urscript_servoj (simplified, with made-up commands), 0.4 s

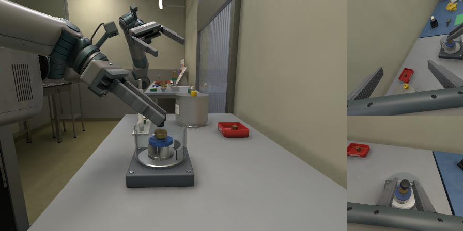R joints 102 37 -98 124 -134 73 83, 678 -92 985, 76 18 -63, 23 -97 0, 44. L joints 67 52 -19 131 -110 91 10, 600 262 1172, 81 -38 -44, -56 -74 -37, 128. Torso joints 591. Base. Camera 822 -513 1088, -25 94 -22, 97 25 0
right: servoj([1.7808, 0.6491, -1.7025, 2.1726, -2.3307, 1.2765, 1.4570])
right: rq_move(168)
left: servoj([1.1757, 0.9049, -0.3291, 2.2889, -1.9227, 1.5801, 0.1783])
left: rq_move(0)
set_torso([0.591])
set_base([0.000, 0.000, 0.0000])

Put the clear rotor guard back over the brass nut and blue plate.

right: servoj([1.9101, 0.6961, -1.6593, 2.3108, -2.1884, 1.3573, 1.4956])
right: rq_move(116)
set_base([0.000, 0.000, 0.0005])
